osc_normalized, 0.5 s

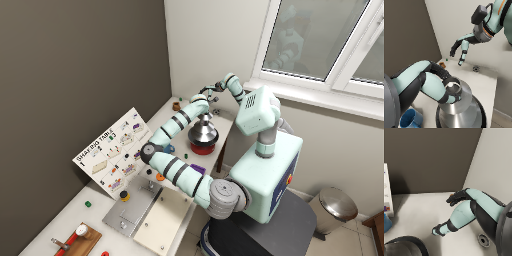R 559 -228 271, 17 56 -81, 96 -29 0, 66, tips 12 0 105, 18 79 105, 3 79 105. L 456 -120 297, -13 -52 -84, -96 29 -3, 41, tips 13 -11 105, 17 -63 105, 4 -64 105. Base. Camera -19 501 898, 49 -54 -69, -73 -68 0

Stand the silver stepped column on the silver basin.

[0.000, 0.000, 0.000, 0.000, 0.000, 0.000, -0.65, 0.000, 0.000, 0.000, 0.000, 0.000, 0.000, 0.000, 0.000, 0.000, 0.001, 0.001, -0.144, 0.021, 0.001, 0.000, 0.36, 0.000, 0.000, 0.000, 0.000, 0.000, 0.000, 0.000, 0.000, 0.000, 0.000, 0.000, 0.000]
